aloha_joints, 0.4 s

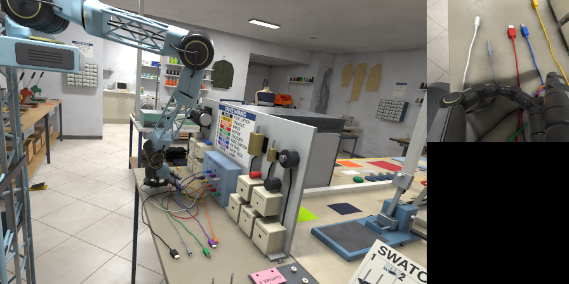R joints 20 92 19 111 -32 -30 17, 514 162 22, 24 50 -83, 97 -21 15, 0, tips 0 -11 160, 30 106 171, 0 7 161, -30 102 173. Torso joints 948. Base. Camera 230 -982 565, 43 87 -24, 90 -41 11
[0.355, 1.607, 0.325, 1.942, -0.555, -0.521, 0.299, 0.00, 0.000, -0.011, 0.160, 0.030, 0.106, 0.171, 0.000, 0.007, 0.161, -0.030, 0.102, 0.173, 0.948, 0.000, 0.000, 0.000]

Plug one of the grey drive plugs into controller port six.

[0.361, 1.608, 0.329, 1.939, -0.559, -0.510, 0.305, 0.16, 0.000, -0.027, 0.159, 0.030, 0.123, 0.158, 0.000, 0.025, 0.160, -0.030, 0.123, 0.158, 0.948, 0.000, 0.000, 0.000]
